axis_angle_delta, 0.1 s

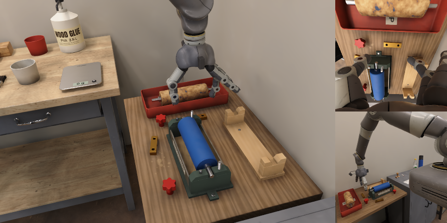R 659 185 113, 1 0 -100, 100 -8 1, 100, tips 0 -68 176, 30 125 157, 0 56 178, -30 125 157. Base. Camera 389 -478 564, 21 79 -58, 95 -30 -7

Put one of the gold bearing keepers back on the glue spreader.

position: 0.6 1.2 -3.9; rotation: 0.60 -0.78 0.16 0.5; gripper: 8.9; thumb: 0.0 0.9 0.0; index: 0.0 0.0 0.0; middle: 0.0 -0.4 0.0; ring: 0.0 0.0 0.0
base: 0.0 0.0 0.0
